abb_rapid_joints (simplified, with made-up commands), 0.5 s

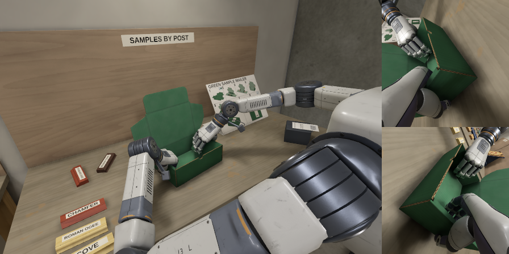R joints 85 21 -98 79 99 -41 -51, 612 35 30, 34 2 -94, -11 99 -2, 45, tips 15 19 124, 20 80 125, 4 77 125, -13 74 122, -28 77 109. L joints 31 47 -24 101 74 -70 -61, 566 258 18, 37 8 -92, -19 98 1, 4, tips 10 -37 123, 20 -55 123, 4 -56 124, -12 -56 122, -27 -56 109. Torso joints 668. Base. Camera -16 465 508, 78 -45 -43, -52 -86 -5
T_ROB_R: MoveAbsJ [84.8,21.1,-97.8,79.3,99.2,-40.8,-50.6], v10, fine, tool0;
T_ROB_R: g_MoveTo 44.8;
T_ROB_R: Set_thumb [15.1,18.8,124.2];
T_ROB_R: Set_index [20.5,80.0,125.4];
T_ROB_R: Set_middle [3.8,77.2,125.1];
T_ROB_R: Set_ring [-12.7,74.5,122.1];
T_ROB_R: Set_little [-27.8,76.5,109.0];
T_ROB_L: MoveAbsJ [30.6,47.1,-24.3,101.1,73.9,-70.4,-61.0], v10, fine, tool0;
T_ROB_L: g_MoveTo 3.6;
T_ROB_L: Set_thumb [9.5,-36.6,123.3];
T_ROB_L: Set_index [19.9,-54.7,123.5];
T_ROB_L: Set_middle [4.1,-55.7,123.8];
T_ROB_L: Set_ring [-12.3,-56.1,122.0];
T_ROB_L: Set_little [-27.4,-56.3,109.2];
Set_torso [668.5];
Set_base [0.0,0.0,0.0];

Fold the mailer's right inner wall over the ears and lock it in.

T_ROB_R: MoveAbsJ [84.3,21.7,-97.3,78.9,99.7,-41.1,-52.0], v20, fine, tool0;
T_ROB_R: g_MoveTo 27.1;
T_ROB_R: Set_thumb [15.9,29.4,122.6];
T_ROB_R: Set_index [20.5,71.2,124.4];
T_ROB_R: Set_middle [3.7,70.1,124.3];
T_ROB_R: Set_ring [-12.7,71.0,121.2];
T_ROB_R: Set_little [-27.9,72.3,109.0];
T_ROB_L: MoveAbsJ [30.4,46.5,-24.9,99.5,74.0,-70.3,-61.7], v20, fine, tool0;
T_ROB_L: g_MoveTo 0.0;
T_ROB_L: Set_thumb [17.8,-63.6,112.0];
T_ROB_L: Set_index [19.9,-45.4,119.9];
T_ROB_L: Set_middle [4.4,-50.0,122.0];
T_ROB_L: Set_ring [-11.8,-51.5,120.4];
T_ROB_L: Set_little [-27.1,-54.8,108.8];
Set_base [0.0,-0.1,0.0];
